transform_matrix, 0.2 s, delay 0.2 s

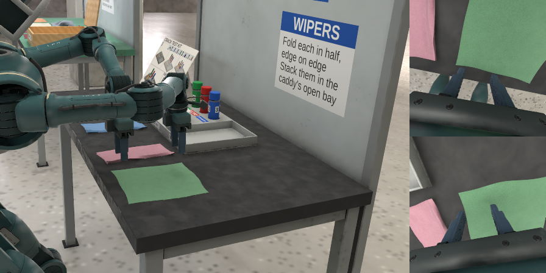R 548 -50 944, 7 0 -100, 0 -100 0, 50. L 361 -50 944, 1 1 -100, 0 -100 -1, 50. Base. Camera -5 -1344 1500, 42 84 -35, 90 -43 5
right matrix: 0.998 0.002 0.069 0.548 0.002 -1.000 0.004 -0.050 0.069 -0.004 -0.998 0.944; gripper: 0.050
left matrix: 1.000 -0.002 0.010 0.361 -0.002 -1.000 0.008 -0.050 0.010 -0.008 -1.000 0.944; gripper: 0.050
base: 0.000 0.000 0.000

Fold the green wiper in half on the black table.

right matrix: 0.998 0.003 0.069 0.548 0.002 -1.000 0.003 -0.049 0.069 -0.003 -0.998 0.944
left matrix: 1.000 -0.002 0.009 0.361 -0.002 -1.000 0.008 -0.050 0.009 -0.008 -1.000 0.944
base: -0.003 -0.056 0.000
